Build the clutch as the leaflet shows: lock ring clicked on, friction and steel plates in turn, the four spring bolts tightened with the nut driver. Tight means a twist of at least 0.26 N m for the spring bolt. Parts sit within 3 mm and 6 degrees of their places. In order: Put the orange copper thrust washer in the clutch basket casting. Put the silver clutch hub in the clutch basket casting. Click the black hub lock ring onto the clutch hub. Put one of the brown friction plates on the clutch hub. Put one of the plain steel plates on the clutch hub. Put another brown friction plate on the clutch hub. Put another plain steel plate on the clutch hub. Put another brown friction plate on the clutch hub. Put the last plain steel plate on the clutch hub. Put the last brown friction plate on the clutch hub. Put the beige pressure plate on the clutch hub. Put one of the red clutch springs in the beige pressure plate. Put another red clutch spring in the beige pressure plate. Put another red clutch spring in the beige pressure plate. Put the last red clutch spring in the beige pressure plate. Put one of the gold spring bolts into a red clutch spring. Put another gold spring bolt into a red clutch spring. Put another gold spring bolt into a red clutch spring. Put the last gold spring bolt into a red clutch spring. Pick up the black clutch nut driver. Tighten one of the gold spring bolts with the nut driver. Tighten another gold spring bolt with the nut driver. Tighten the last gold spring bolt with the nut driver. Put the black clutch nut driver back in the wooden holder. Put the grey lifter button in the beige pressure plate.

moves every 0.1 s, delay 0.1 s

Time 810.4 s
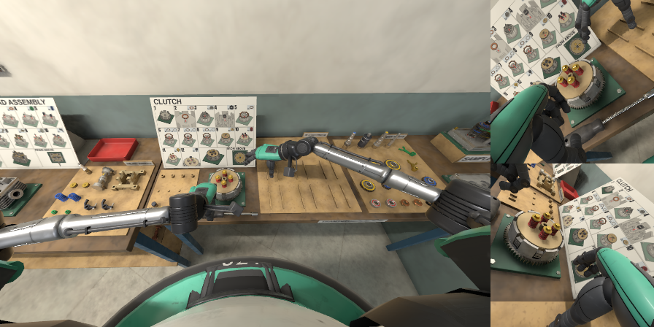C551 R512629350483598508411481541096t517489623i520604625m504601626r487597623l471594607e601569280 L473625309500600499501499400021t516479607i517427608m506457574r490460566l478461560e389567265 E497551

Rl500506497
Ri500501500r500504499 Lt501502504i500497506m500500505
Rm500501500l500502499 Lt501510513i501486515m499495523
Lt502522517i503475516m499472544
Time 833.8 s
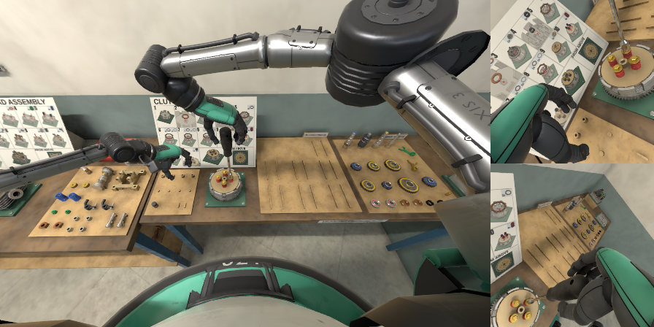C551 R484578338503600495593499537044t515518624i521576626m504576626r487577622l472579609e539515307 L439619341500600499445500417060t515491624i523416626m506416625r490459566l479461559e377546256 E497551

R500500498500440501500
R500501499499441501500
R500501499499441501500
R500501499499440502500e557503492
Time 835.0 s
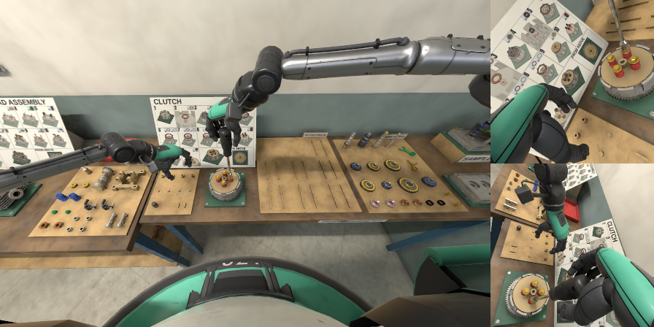C551 R484577337501600503404500529046t515517625i521577626m504577626r487578622l472579609e586521303 L439619341500600499445500417060t515491624i523416626m506416625r490459566l479461559e377546256 E497551

R501500500498453500500e482550511
R502500501498446500500
R501501501498441500500
R500500501498440500500t500504500i500497500m500497500r500497500l500497500
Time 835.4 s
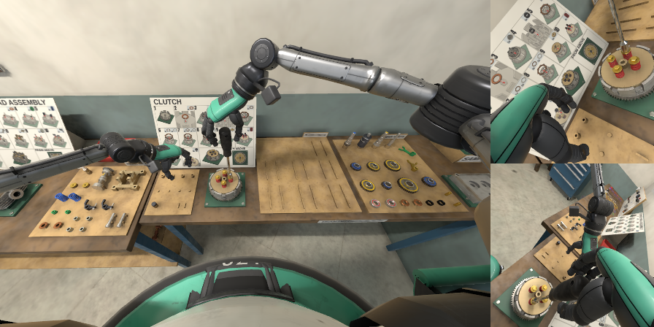C551 R485578337500600502405500469046t515517625i521577626m504577626r487578622l472579609e579535306 L439619341500600500445500417060t515491624i523416626m506416625r490459566l479461559e376546256 E497551

R500499501499439499500i500498500m500498500r500494500l500495500e438497511
R500499501499442498500t501514498i500493499m500496499r500493500l500494500
R500498500500462498500t500504500i500496500m500496500r500497500
R500499499500485499500t500504500i500495500m500495500r500494500l500494500
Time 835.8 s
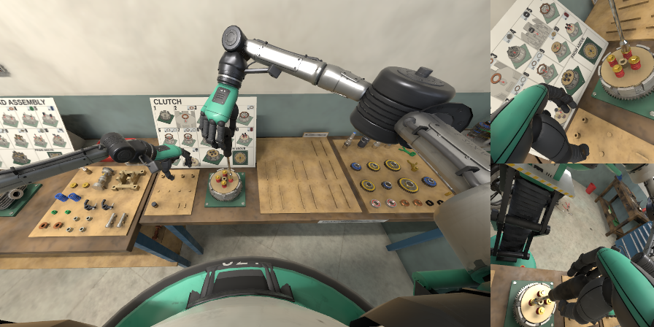C551 R485578337499600500470499405034t515525624i521573625m504574625r487572622l472574609e552535310 L439619341500600499445500417060t515491624i523416626m506416625r490459566l479461559e377546256 E497551

R501499500500497499500t500501500i500496500m500495500r500494500l500494500
R501500500500502499500t500503500i500495500m500495500
R501500500501522499500t499500500i500497500m500499500r500496500l500497500e523500500
R500501499501545499500t501513497i500494499m500496499l500498500
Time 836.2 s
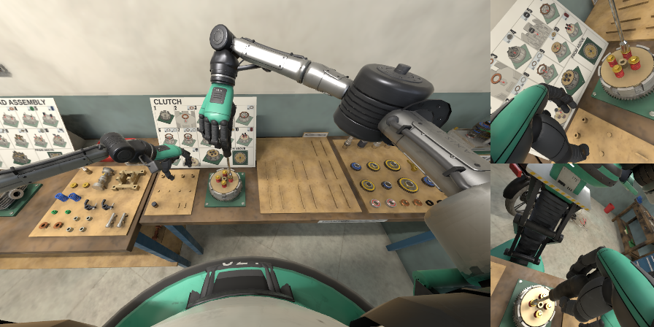C551 R485578337500600500475500403029t515525624i521568625m504570626r487567622l472568609e551535311 L439619341500600500445500417060t515491624i523416626m506416625r490459566l479461559e376546256 E497551

R500501498500558500500t503527491i499488496m500493497e561504493
R501501498500561500500t505536485i499484494m500490496
R501501499500560500500t504533486m500489496
R500500499501557501500t504532487i499482494m500487496r500498500l500498500e544488485
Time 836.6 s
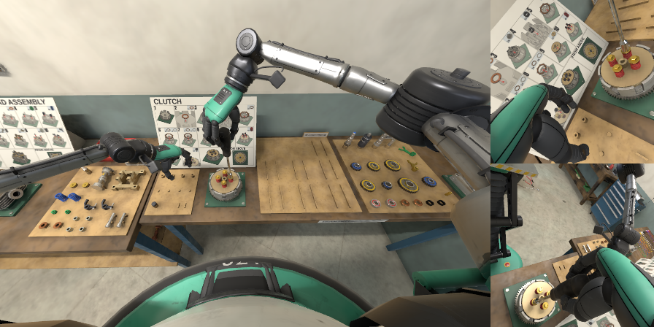C551 R485578337501600500416501446025t515529624i521567625m504570625r487564622l472567609e573535308 L439619341500600499445500417060t515491624i523416626m506416625r490459566l479461559e377546256 E497551

R499500499501553501500i499481494
R498500499500549501500t504530488i499482494
R498501499500546500500t503527489i500484495m501488496
R499501500501545500500t503525491i500485496
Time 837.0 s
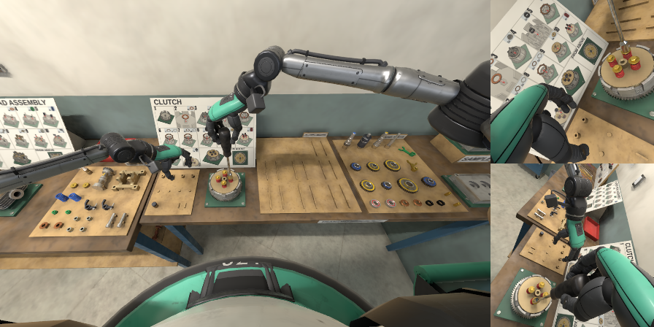C551 R484578337500600500402500521024t515529624i521567625m503570625r487563622l472565609e587530303 L439619341500600499445500417060t515491624i523416626m506416625r490459566l479461559e377546256 E497551

R500501500501545500500t502523492i500486496m501489497
R499501500501547499500t502522493i499487497
R499501501500553499500t502521493i499488496m500490497
R498500502501559499500t502520494i499489497
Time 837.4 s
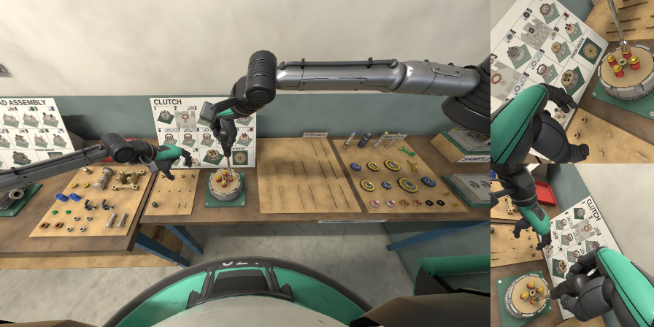C551 R484578337500600500436500577025t515529624i521566625m504570625r487562622l472565609e585524304 L439619341500600499445500417060t515491624i523416626m506416625r490459566l479461559e376546256 E497551

R498500502501561499500t502519494m501491497e447495515
R499500501501561499500i499490497
R500500501501561498500t502520494e442494507
R500500500500561498500t502522493i499488497m500490497e441478500 Le500498501
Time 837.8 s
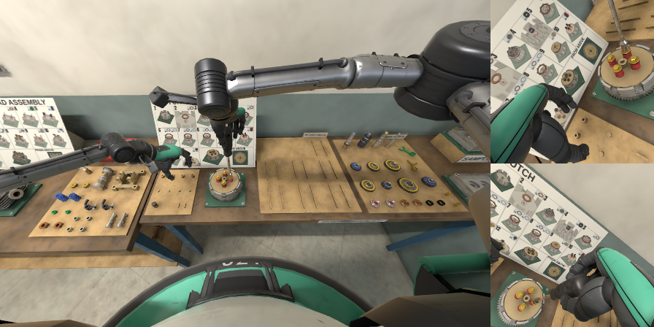C551 R484578337498600500517501599025t515528624i521566625m504570625r487562622l472565609e566523309 L439619341500600499445500417060t515491624i523416626m506416625r490459566l479461559e377546256 E497551

R500500500500561498500t502524492i500487496e441467493
R500498501501561498500t503525491
R500499501501561499500e459507495
R501499500500551499500t502524492i499487496e469508495
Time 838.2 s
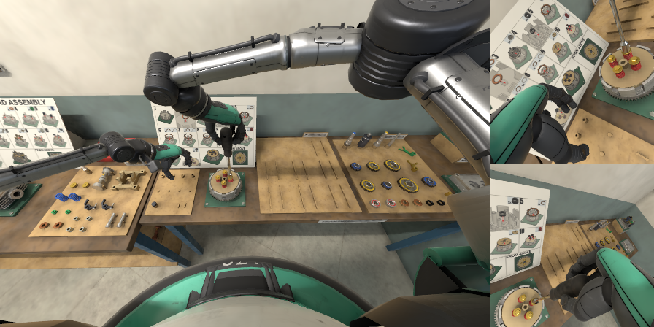C551 R484578338499600500587500548025t515529624i522566625m504570626r487562622l472565609e543515308 L439619341500600500445500417060t515491624i523416626m506416625r490459566l479461559e377545257 E497551

R501498501500528499500t502523492
R501498500
Rt502520494i499489497
Rt501513496i499492498m501492497
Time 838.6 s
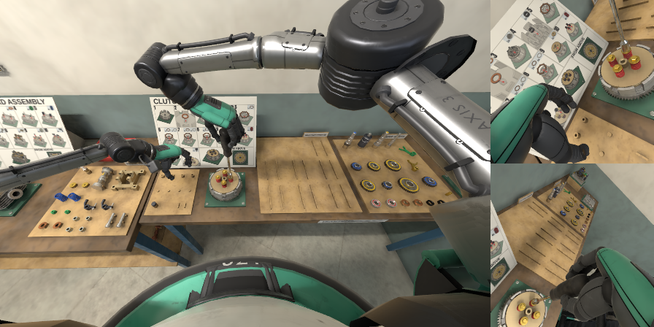C551 R484578338500600500600500503025t515529624i521566625m504570626r487562622l472565609e535517307 L439618341500600499445500417060t515491624i523416626m506416625r490459566l479461559e377545256 E497551

Ri499493498
hold
R500498500t502515496i500492498
Rt502518495i500490497m500491497
Rt502520494i499489497
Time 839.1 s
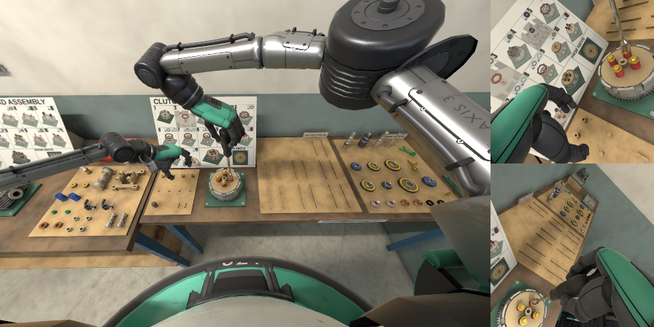C551 R484578338500600500600500504026t515528624i521566625m504570625r487562622l472565609e535517307 L439618341500600499445500417060t515491624i523416626m506416625r490459566l479461559e377545256 E497551

Rt502521494m500490497
Ri499489497l500499500
hold
Rt501517495i500490497m501492497
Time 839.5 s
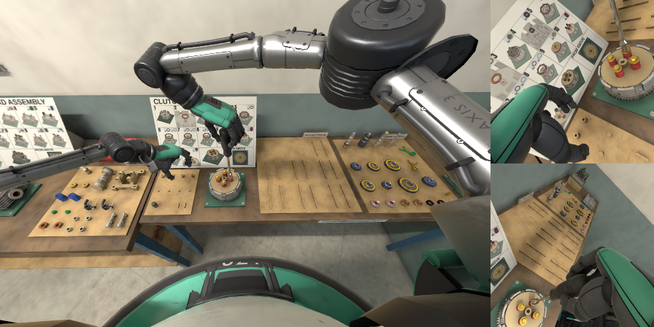C551 R484578338500600500600500504025t515528624i521567625m504570626r487562622l472564609e535517307 L439618341500600499445500417060t515491624i523416626m506416625r490459566l479461559e377545256 E497551

Rt500507498i500496499m500496499
Rt500499500i499500500m500501500l500501500
Rt500499500i499501500r500501500l500502500
Rt500499500i500502500m500502500r500503500l500503500
Rt500499500i500503500m500502500r500504500l500504500
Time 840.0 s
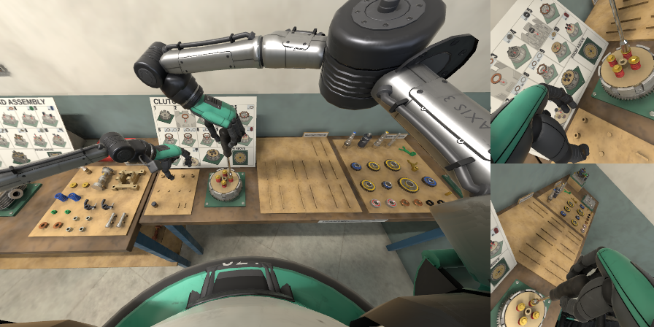C551 R484578338500600500600500504029t515526624i520568625m504571626r487563622l472565609e535517307 L439618341500600499445500417060t515491624i523416626m506416625r490459566l479461559e377545256 E497551

Rt500497500i500503500m500503500r500504500l500504500
hold
Rt500497500m500500499r500505500l500506500
Rm500498499r500506500
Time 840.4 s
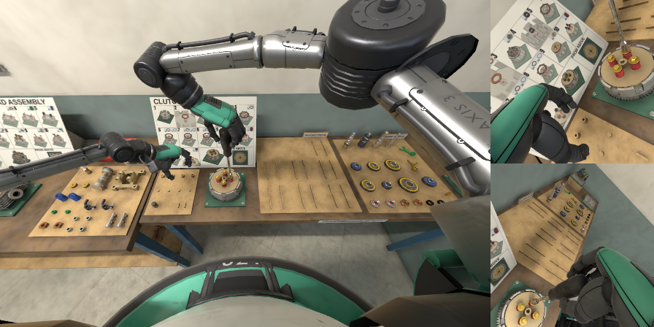C551 R484577338500600500600500504034t515524624i520571625m504574626r487567622l472569609e535517307 L439618341500600499445500417060t515491624i523416626m506416625r490459566l479461559e377545256 E497551

R500500500500499500500t500498500i500501500m500499500l500505500
R500500499499480500500t500494500i501506500m500504500r500508500l500507500e512502503
R500500499500457501500t500494500e524491504
R500500499500444501500e531475500
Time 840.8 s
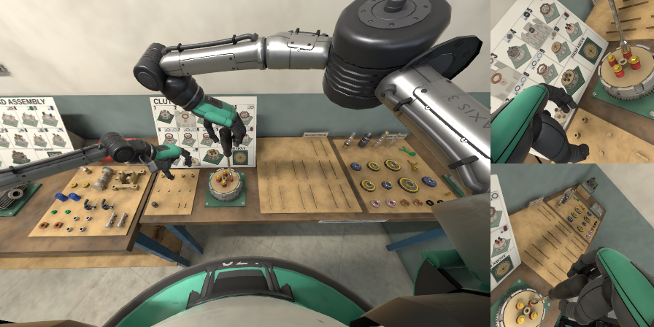C551 R484578337500600499597500524040t515520624i521574625m504575625r487575622l472577609e537517307 L439618341500600499445500417060t515491624i523416626m506416625r490459566l479461559e377545256 E497551

R501499499500440500500
R501500497499440500500
R500500498499440500500
R500500499499440500500
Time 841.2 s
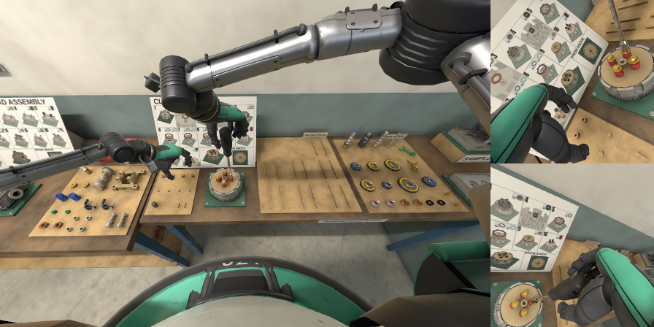C551 R483578337500600500544500590046t515517624i521577625m504577625r487578622l472579609e553509308 L439618341500600500445500417060t515491624i523416626m506416625r490459566l479461559e377545257 E497551

R501500499499440501500e555502492
R502500498499441501500
R502500498499443501500e547508488
R502500499499448502500
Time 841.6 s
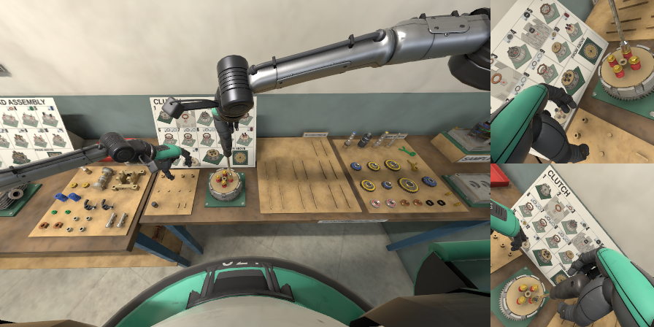C551 R484578336502600500450501586046t515517624i521577625m504577625r487578622l472580609e579510303 L439619341500600500445500417060t515491624i523416626m506416625r490459566l479461559e376545256 E497551

R501499500499454502500
R501499501499458502500
R500500502499459501500
R500500502499459501500e501530505
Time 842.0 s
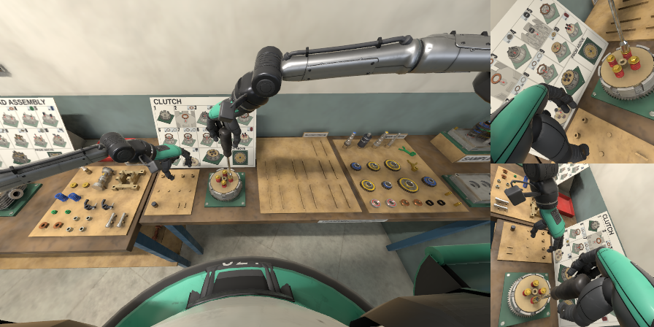C551 R484577336501600501411500545046t515517624i521577625m504577625r487578622l472580609e586515302 L439619341500600500445500417060t515491624i523416626m506416625r490459566l479461559e377545256 E497551

R500500501499457501500e494546508
R501500501499451500500e482552511
R502499502499444500500
R501501501498440500500
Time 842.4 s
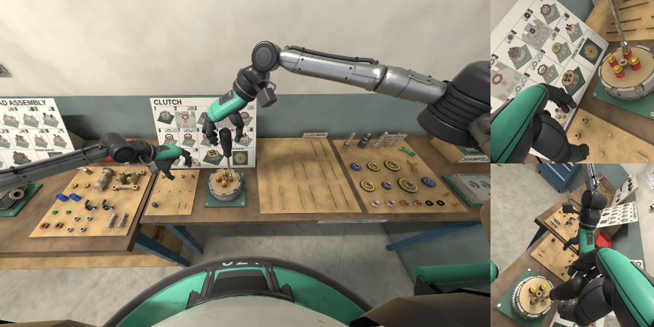C551 R485578337501600501402501479046t515517624i521577625m504577625r487578622l472580609e583532305 L439619341500600500445500417060t515491624i523416626m506416625r490459566l479461559e376545257 E497551

R499499501499439500500t500503500i500498500m500498500r500497500l500497500
R499499501499439500500t500505500i500495500m500495500r500494500l500495500e438497511
R499499501499442500500t500507500i500493500m500493500r500493500l500493500
R500498501499462499500t500510500i500489500m500490500r500494500l500494500
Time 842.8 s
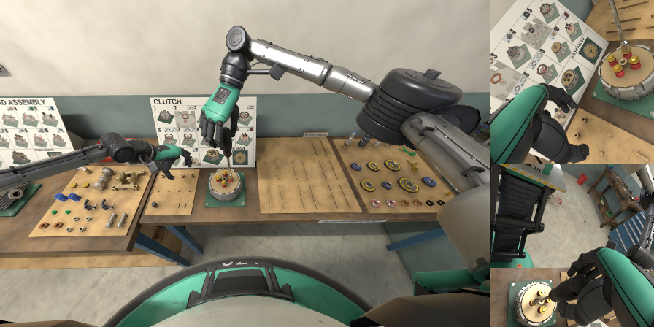C551 R485578337499600500454499411039t515520624i521574625m504574625r487574622l472576609e562536310 L439619341500600499445500417060t515491624i523416626m506416625r490459566l479461559e377545256 E497551

R500499500500485499500t501507499i499496499m500498499r500495500l501495500
Rt500499500i500499500m500499500r500498500l501498500
R502500500501503499500t500499500i500498500m500499500r500495500l500495500
R501500500501522499500t501513497i500490498m500495499r500493500l500494500e523500500
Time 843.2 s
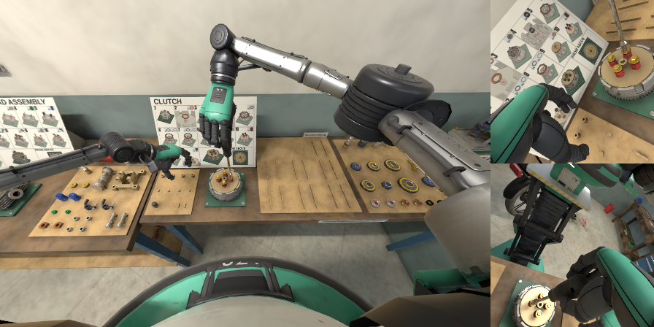C551 R485577337499600500476499403030t515525624i521569625m504569625r487569622l473571609e551535311 L439618341500600500445500417060t515491624i523416626m506416625r490459566l479461559e377545256 E497551

R500501499501545499500t503527492i499484496m501491498r500497500l500497500
R500501498500558500500t503526492r500497500l500497500e560505493
R501500498500561500500t503527490i499484495m501492497
R501501498500559500500t504528489i499482494m500491497e553493486
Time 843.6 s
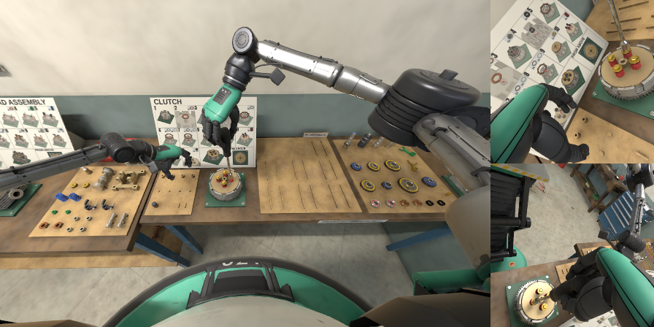C551 R485578337501600501422501437023t515529624i521566625m504567625r487564622l472566609e567536309 L439619341500600499445500417060t515491624i523416626m506416625r490459566l479461559e377545256 E497551

R499501499500557501500t503527489i499483494
R499501499500553501500t503524491i499484495
R499501499501549500500t503521493i499486496m501492498
R499501500501546500500t502517495i499489497m501493498
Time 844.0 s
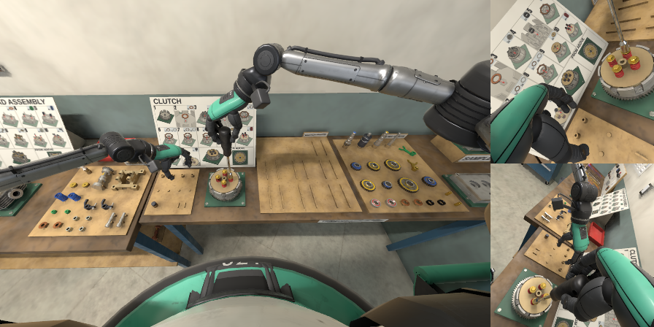C551 R485577337500600500401501512022t515529623i521566625m504567625r487563622l472564609e585531304 L439618341500600500445500417060t515491624i523416626m506416625r490459566l479461559e376545257 E497551

R499501500501546500500t502515495i499490497m500494498
R499501500500546500500t502512496i499491497m500495498
R499501500500549499500t502510497i499492498
R499501502501555499500t502513497i500491498
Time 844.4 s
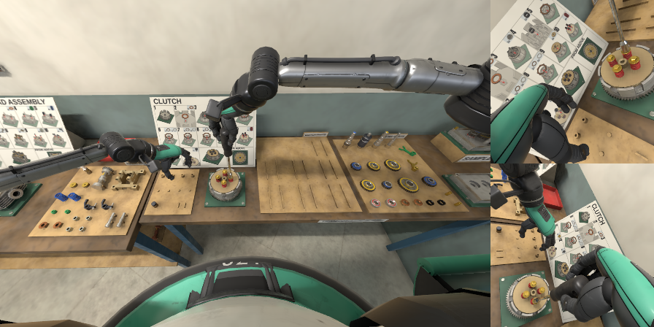C551 R484577336500600499430500571023t515528623i521566625m504567625r487563622l472564609e587525303 L439618341500600500445500417060t515491624i523416626m506416625r490459566l479461559e376545257 E497551

R498500502502559499500t503521493i499487496m501494498
R498500501501560499500t503527490i499485495m500493497
R499500501501561498500t503527490i499484495m500491497r500499500l500499500e444498512
R499500501501561498500t503526491r500498500l500498500e442493507
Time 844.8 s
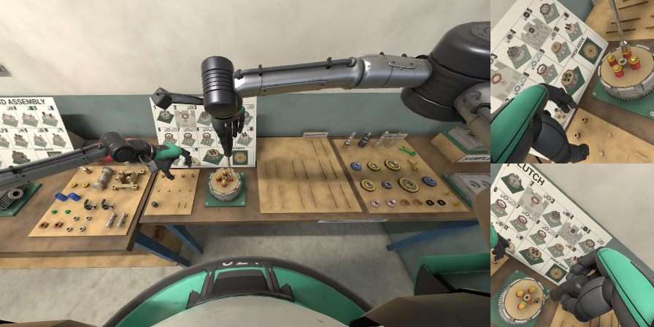C551 R484577337498600499508501600023t515529623i521566625m504567625r487563622l472564609e571523308 L439618341500600499445500417060t515491624i523416626m506416625r490459566l479461559e377545256 E497551

R500500501500561498500t503525491e441478500
R500499501500561498500t503523492i499485495e443469493
R500498501501561498500t503520494i499486496m501492498
R500499500501561499500t502518495i499487497e459508495
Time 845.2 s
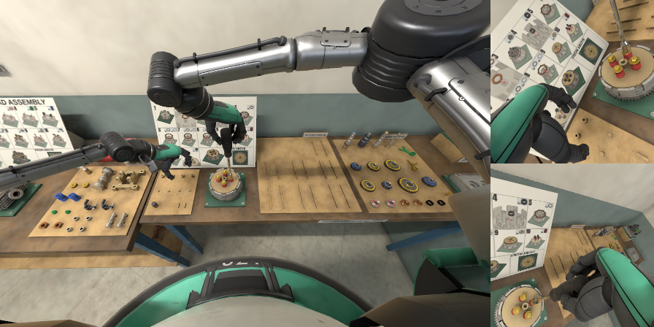C551 R484578338499600500583501556023t515529623i521566625m503567625r487561622l472562609e548515309 L439618341500600500445500417060t515491624i523416626m506416625r490459566l479461559e377545256 E497551

R501499500500549500500t502516495i499488497m501493498e470504495
R501499500500525500500t502515496i499490497
R501499500500507500500t502512497i500492498m500495499
Rt501508498i500494498
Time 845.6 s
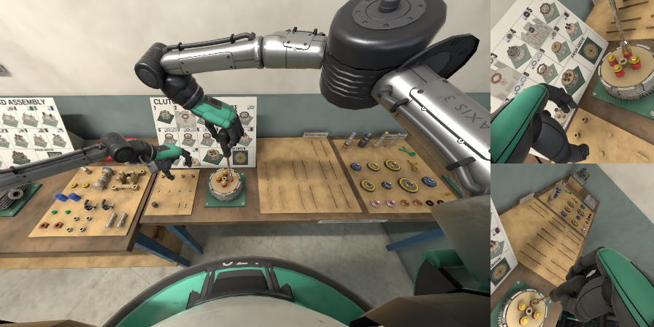C551 R484578338500600500600500503023t515528624i521565625m504566625r487561622l472562609e535517307 L439619341500600499445500417060t515491624i523416626m506416625r490459566l479461559e377545256 E497551

Rt501506499i500495499m500497499
Rt501505499i499496499
R502499499t501506499
R503499499t500504499i500498499m500499499
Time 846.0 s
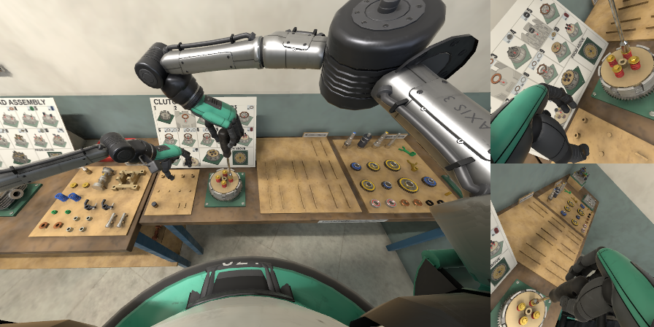C551 R484578338500600500600500504024t515527624i521565625m504566625r487561622l472562609e535517307 L439619341500600499445500417060t515491624i523416626m506416625r490459566l479461559e377545257 E497551

Rt500501500i501500500m500500501
Rt500499500i500501500m500501500r500501500l500501500
Rt500498500i500501500m500501500r500502500l500502500
Rt500498500i500502500m500502500r500503500l500503500
R500500500t500497500i500503500m500503500r500504500l500504500
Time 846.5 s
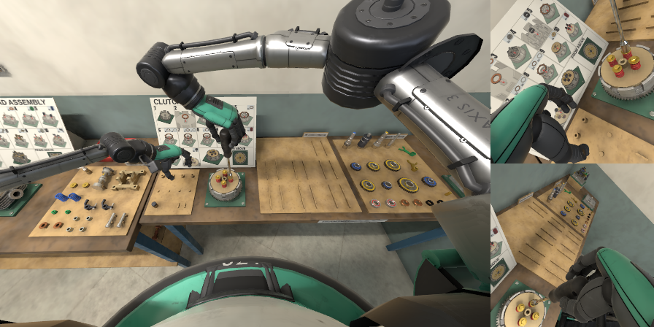C551 R485578338500600500600500504028t515525624i522567625m504568626r487562622l472564609e536517307 L439619341500600499445500417060t515491624i523416626m506416625r490459566l479461559e377545257 E497551

Rt500497500i500504500m500504500r500508500l500508500
Rr500509500l500509500
hold
hold
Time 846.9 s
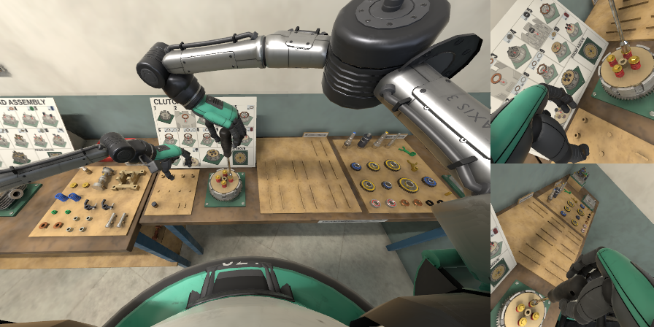C551 R485578338500600500600500504034t514522624i522571625m503572626r487571622l472572609e536517307 L439619341500600499445500417060t515491624i523416626m506416625r490459566l479461559e377545256 E497551

R500500500499489500500t501496500i499504500m500504500r500504500l500505500e504502502
R499500500499466500500t501494500i499506500m501506500r500505500l500506500
R499500501500448500500e527479500
R500499500500441500500t500497500i500503500
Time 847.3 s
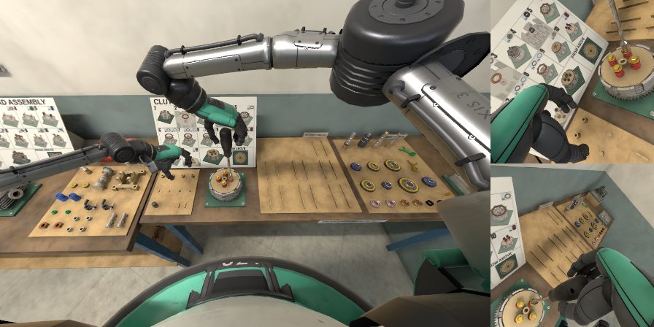C551 R484578338500600499594500535043t515518624i521575626m504576626r487576622l472579609e540516308 L439619341500600499445500417060t515491624i523416626m506416625r490459566l479461559e377545256 E497551

R501499499499440500500
R500500499499440501500
R499500499500440501500
R499500498500440501500e554500493
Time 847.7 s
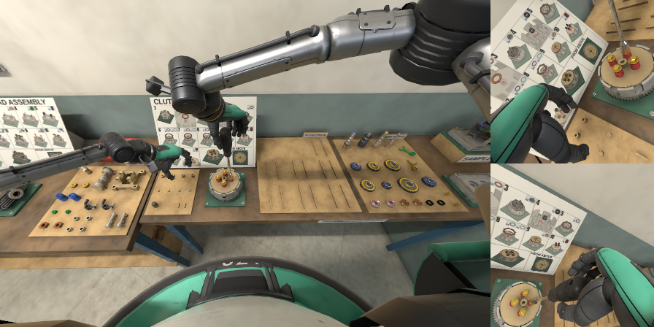C551 R484578338500600499532500595047t515516624i521577626m504578626r487577622l472580609e556509308 L439618341500600500445500417060t515491624i523416626m506416625r490459566l479461559e377545257 E497551

R500500498499441501500
R501500498499442501500e549510489
R501500498499445501500
R501499500499451501500
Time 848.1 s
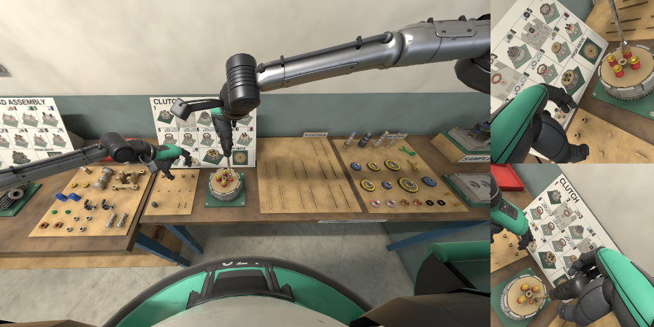C551 R484578336501600500440501580047t515516624i521577626m504578626r487577622l472580609e581512303 L439618341500600500445500417060t515491624i523416626m506416625r490459566l479461559e376545256 E497551

R501499501499457502500
R501500501499459502500
R500500501499459501500
R500500500499458501500e497537507 Le500500500
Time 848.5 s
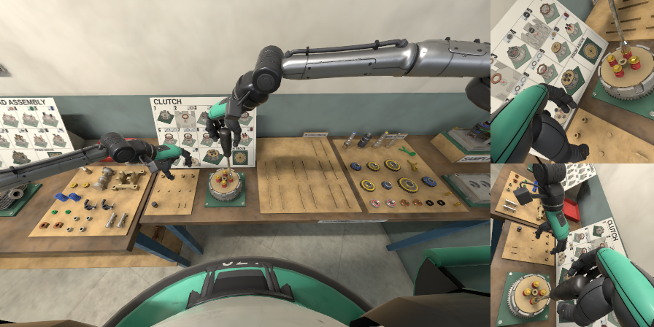C551 R484578336501600501407500537047t515516624i521577626m504578626r487577622l472580609e586517302 L439619341500600499445500417060t515491624i523416626m506416625r490459566l479461559e377545256 E497551

R501500500499454500500e486551510
R502501500499447500500
R502500501498442500500
R500499501498440500500
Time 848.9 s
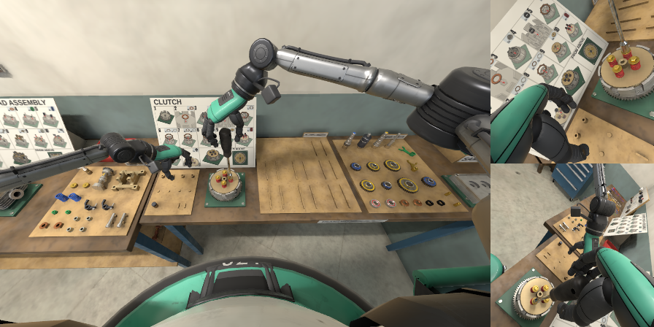C551 R485578337500600501406501467047t515516624i521577626m504578626r487577622l472580609e581534306 L439619341500600500445500417060t515491624i523416626m506416625r490459566l479461559e376545257 E497551

R499499501499439500500t500506500i500495500m500494500r500495500l500495500
R500499501499439500500t500510499i500495499m500497499e437494508
R500498501499452500500t500502500i500498500r500497500l500498500
R500498500499476499500t500504500i500495500m500495500r500495500l500495500
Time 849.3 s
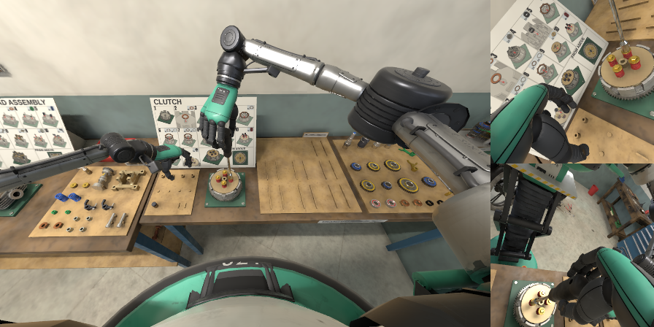C551 R485578337499600500465500407036t515522624i521573625m504574625r487573622l472576609e558536310 L439619341500600499445500417060t515491624i523416626m506416625r490459566l479461559e377545256 E497551

Rm500496500r500494500l500494500
Ri500495500m500496500
Rt500504500i500495500m500495500r500495499l501495500
Rt500501500
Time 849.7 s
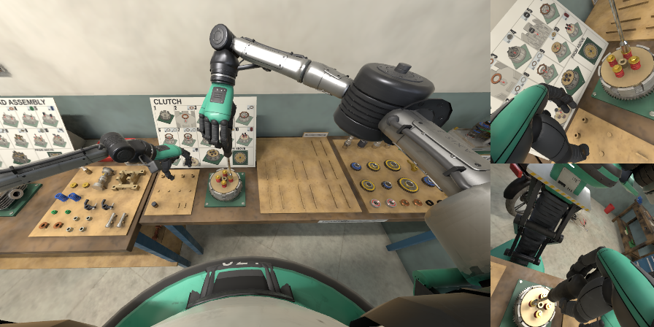C551 R485577337500600499476499403031t515524624i521569625m505570625r487568622l472570609e551534311 L439619341500600500445500417060t515491624i523416626m506416625r490459566l479461559e376545257 E497551

R499500500501513500500t500499500i500500499m499496500
R499501499501537499500t501514497i500493498m500499499r500498500l500497500e539503499
R501501499500554499500t503529491i499487496m500496498
R502501498500560500500t504537485i499482494m500493496
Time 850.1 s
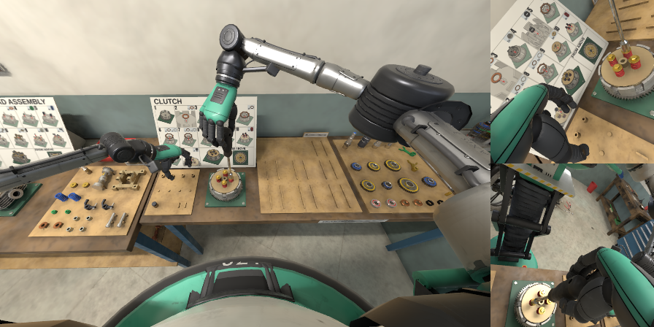C551 R485577337501600501445501417028t515525624i521567625m504567625r487564621l473566609e559535311 L439619341500600499445500417060t515491624i523416626m506416625r490459566l479461559e377545256 E497551

R501500498501560501500t504533487i499481494m500491497e556499487
R500500498501558501500t504533487i499478493m501489496r500498500l500499500
R499500499500555501500t504532487m501488496
R498501499500551501500t504530488i499479494m501489497e526481489
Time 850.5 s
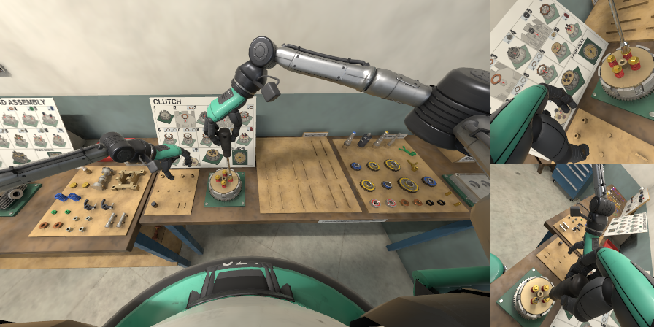C551 R485577337501600500400501497025t515528624i521568625m504568625r487562621l473565609e584533305 L439618341500600500445500417060t515491624i523416626m506416625r490459566l479461559e376545257 E497551

R499501499501548500500t504527490i499481495m500490497
R500501499501547500500t503524492i499484496m500491498
R500501500501547500500t503521493i499486496m501492497e496491501 Le500500499
R499501501500548499500t503518495i499487497m501493498
